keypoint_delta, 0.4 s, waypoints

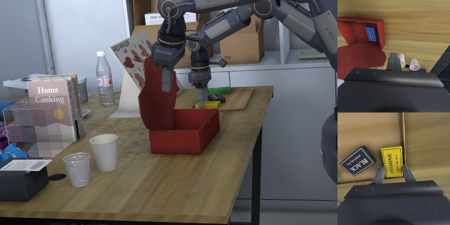R 77 518 2007, 0 100 0, -31 0 -95, 49. L -37 319 1435, -18 95 24, -36 16 -92, 0. Base. Camera 1296, -3 26 96, 100 10 0

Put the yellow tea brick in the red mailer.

R500458496497500490504500508 L500500500499501496502499504 B500500500
